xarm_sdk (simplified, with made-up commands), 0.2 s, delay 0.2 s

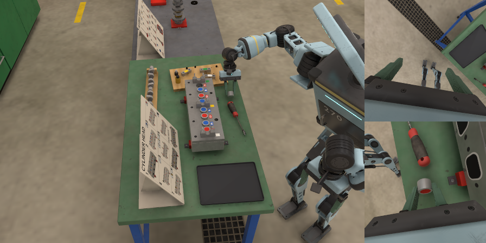R 240 -572 36, 20 37 -91, 88 -48 0, 34. L 550 212 338, 0 0 -100, 0 -100 0, 110. Base. Camera 1160 445 1229, -35 -59 -72, -84 54 -4
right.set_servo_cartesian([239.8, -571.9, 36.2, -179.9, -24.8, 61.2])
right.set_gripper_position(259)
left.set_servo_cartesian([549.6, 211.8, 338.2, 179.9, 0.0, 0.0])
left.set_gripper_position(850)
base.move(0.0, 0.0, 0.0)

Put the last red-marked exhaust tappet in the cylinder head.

right.set_servo_cartesian([241.1, -567.6, 39.8, -179.7, 0.4, 61.7])
right.set_gripper_position(0)
left.set_servo_cartesian([549.6, 212.0, 338.1, 179.9, 0.0, 0.0])
